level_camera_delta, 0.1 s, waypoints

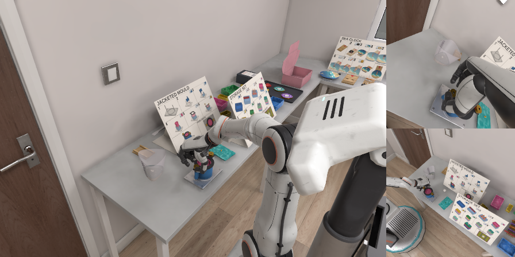R 4 797 869, 0 100 0, -79 0 61, 17, tips 25 38 155, 25 91 156, 9 62 105, -14 57 94, -31 55 85. Base. Camera 879, 0 56 83, 100 -1 0

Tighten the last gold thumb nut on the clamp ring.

R508500491500501500492t502507498i500500500m500499499r500500499l501500499 B500500500
